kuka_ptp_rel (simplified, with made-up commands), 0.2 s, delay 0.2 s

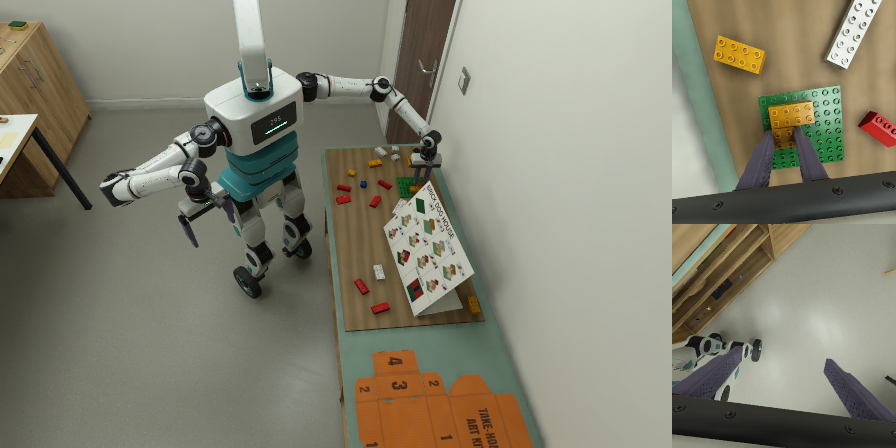R joints 67 88 -38 122 -74 115 -143, 304 -402 332, 0 0 -100, 0 -100 0, 128. L joints 81 58 -108 56 -79 66 -46, 500 527 37, 0 0 -100, -67 -74 1, 30. Torso joints 388. Base. Camera 1095 -690 1336, -42 46 -78, 71 70 3

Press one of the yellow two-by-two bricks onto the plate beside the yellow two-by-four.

R: PTP_REL {A1 0.04, A2 -0.24, A3 0.02, A4 -0.06, A5 -0.07, A6 0.16, A7 0.13}
L: PTP_REL {A1 -1.01, A2 -0.67, A3 0.13, A4 -1.16, A5 0.41, A6 -0.65, A7 -0.55}
L: GRIP(0.0)
